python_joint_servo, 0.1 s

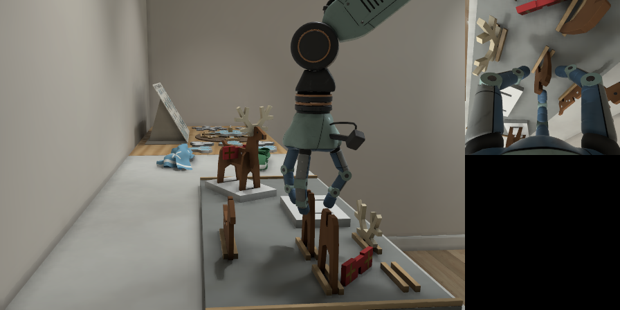R joints 15 18 102 3 51 -19, 446 -123 109, 0 0 -100, 100 4 0, 48, tips 0 -32 146, 28 16 147, -28 16 146. Torso joints 230. Camera 612 585 322, -5 -98 -19, -100 5 0
arm.servo_j([0.264, 0.309, 1.782, 0.056, 0.886, -0.332])
arm.gripper.move(0.048)
arm.move_thumb(0.000, -0.032, 0.146)
arm.move_index(0.028, 0.016, 0.147)
arm.move_middle(-0.028, 0.016, 0.146)
torso.move(0.230)

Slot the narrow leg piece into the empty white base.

arm.servo_j([0.262, 0.318, 1.788, 0.053, 0.872, -0.328])
arm.move_index(0.028, 0.016, 0.146)
